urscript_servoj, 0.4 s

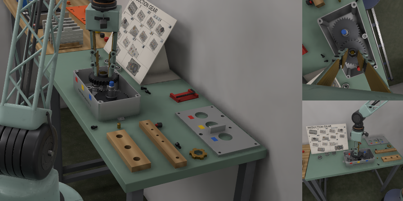R joints 37 25 110 0 45 -8, 572 -406 121, 0 0 -100, 49 87 0, 38. Torso joints 26. Base. Camera -1006 161 869, 80 -39 -46, -41 -91 5
servoj([0.6424, 0.4374, 1.9276, -0.0013, 0.7807, -0.1320])
rq_move(200)
set_torso([0.026])
set_base([0.000, 0.000, 0.0000])

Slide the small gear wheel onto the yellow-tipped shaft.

servoj([0.6431, 0.4403, 1.9336, -0.0004, 0.7712, -0.1334])
rq_move(254)
set_base([0.000, 0.000, -0.0001])
